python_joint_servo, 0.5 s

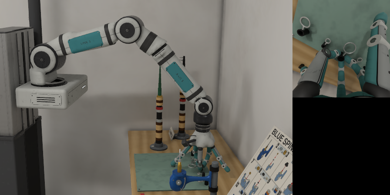R joints 3 64 76 0 41 -86, 687 -28 29, 0 0 -100, 13 99 0, 16, tips 0 -16 147, 108 -35 134, 9 13 147, -9 13 146, -108 -35 134. Torso joints 744. Camera 629 -1504 681, -11 96 -25, 99 11 1
arm.servo_j([0.047, 1.117, 1.319, 0.008, 0.708, -1.494])
arm.gripper.move(0.016)
arm.move_thumb(0.000, -0.016, 0.147)
arm.move_index(0.108, -0.035, 0.134)
arm.move_middle(0.009, 0.013, 0.147)
arm.move_ring(-0.009, 0.013, 0.146)
arm.move_little(-0.108, -0.035, 0.134)
torso.move(0.744)

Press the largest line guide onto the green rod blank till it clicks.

arm.servo_j([0.048, 0.957, 1.393, 0.007, 0.794, -1.493])
arm.gripper.move(0.001)
arm.move_thumb(0.000, -0.012, 0.145)
arm.move_index(0.106, -0.034, 0.135)
arm.move_middle(0.007, 0.010, 0.145)
arm.move_ring(-0.008, 0.011, 0.145)
arm.move_little(-0.106, -0.034, 0.135)
